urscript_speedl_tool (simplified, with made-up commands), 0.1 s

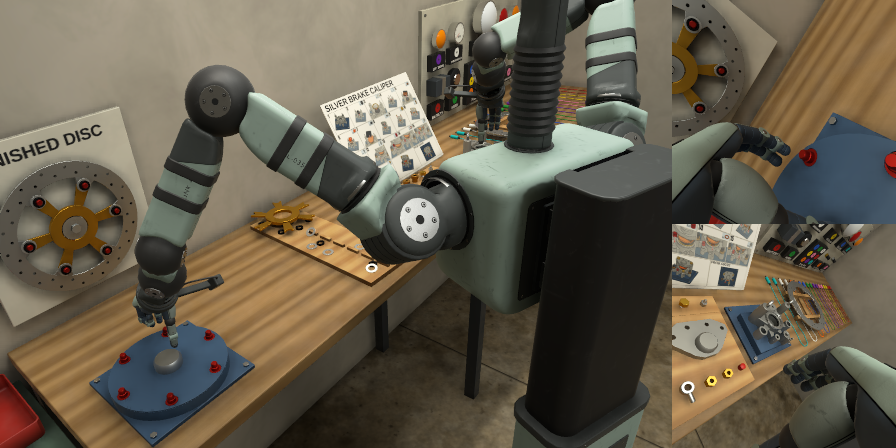R 334 442 1204, 0 100 0, 39 0 92, 81, tips 13 -10 103, 18 89 104, 3 90 105, -11 90 102. L -359 593 712, -6 100 -1, 65 3 -76, 65, tips 13 0 105, 20 -78 105, 5 -78 105, -8 -34 55. Base. Camera 1511, -4 49 87, 100 8 0

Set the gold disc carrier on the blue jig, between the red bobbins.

right: speedl(in_tool([-0.001, -0.003, -0.002, 0.00, 0.00, 0.00]), a=5)
right: rq_move(0)
right: set_thumb([0.000, 0.000, 0.000])
right: set_index([0.000, 0.000, 0.000])
right: set_middle([0.000, 0.000, 0.000])
right: set_ring([0.000, 0.000, 0.000])
left: speedl(in_tool([0.200, -0.113, -0.006, -0.03, 0.02, -0.01]), a=5)
left: rq_move(48)
left: set_thumb([0.000, 0.000, 0.000])
left: set_index([0.000, 0.000, 0.000])
left: set_middle([0.000, 0.000, 0.000])
left: set_ring([0.000, 0.000, 0.000])
set_base([0.000, 0.000, 0.00])
